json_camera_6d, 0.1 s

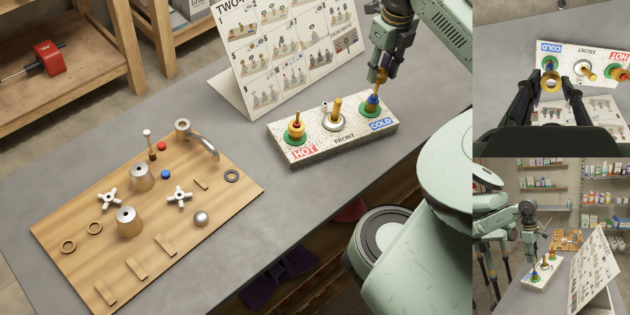R 327 -195 1110, 1 60 80, -86 41 -29, 37. Base. Camera 943, -1 -60 -80
{"arm": {"position": [0.327, -0.195, 1.110], "rotation": [0.502, 0.687, -0.526, -0.865, 0.408, -0.293], "gripper": 0.037}, "base": [0.000, 0.000, 0.000]}

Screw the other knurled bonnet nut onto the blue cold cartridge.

{"arm": {"position": [0.330, -0.193, 1.116], "rotation": [0.512, 0.685, -0.518, -0.859, 0.420, -0.294], "gripper": 0.027}, "base": [0.000, 0.000, 0.000]}
